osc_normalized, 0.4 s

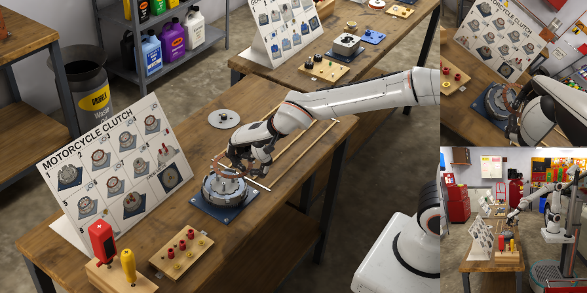R 559 140 120, -5 0 -100, 100 3 -5, 2, tips 24 48 155, 26 83 156, 9 61 93, -14 58 85, -29 54 80. Base. Camera -9 1026 1108, 46 -61 -65, -80 -61 0

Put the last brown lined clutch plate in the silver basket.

[0.044, 0.140, -0.220, 0.015, 0.012, -0.005, 1.00, 0.000, 0.000, 0.000, 0.000, 0.000, 0.000, 0.000, 0.000, 0.000, 0.000, 0.000, 0.000, 0.000, 0.000, 0.000, 0.000, 0.000, 0.000]
